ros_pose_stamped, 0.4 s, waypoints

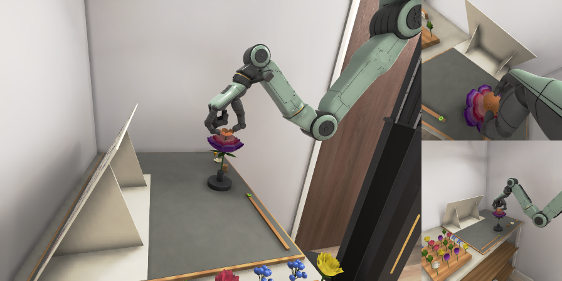R 591 171 207, -17 -5 -98, 91 37 -18, 25, tips 22 26 129, 22 86 130, 8 53 84, -13 49 75. Base. Camera 577 836 391, 9 -95 -31, -99 -13 9
pose: {position: {x: 0.5915, y: 0.1710, z: 0.2073}, orientation: {x: -0.555, y: -0.827, z: 0.068, w: 0.060}}
gripper: {position: 0.0246}
thumb: {thumb_x: 0.0217, thumb_y: 0.0258, thumb_z: 0.1290}
index: {index_x: 0.0222, index_y: 0.0864, index_z: 0.1304}
middle: {middle_x: 0.0082, middle_y: 0.0526, middle_z: 0.0840}
ring: {ring_x: -0.0134, ring_y: 0.0488, ring_z: 0.0746}
base: {forward: 0.0000, left: 0.0000, turn_left: 0.000}

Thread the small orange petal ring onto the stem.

pose: {position: {x: 0.5929, y: 0.1701, z: 0.2008}, orientation: {x: -0.555, y: -0.827, z: 0.068, w: 0.059}}
gripper: {position: 0.0217}
thumb: {thumb_x: 0.0218, thumb_y: 0.0276, thumb_z: 0.1283}
index: {index_x: 0.0221, index_y: 0.0840, index_z: 0.1302}
middle: {middle_x: 0.0082, middle_y: 0.0526, middle_z: 0.0839}
ring: {ring_x: -0.0134, ring_y: 0.0488, ring_z: 0.0745}
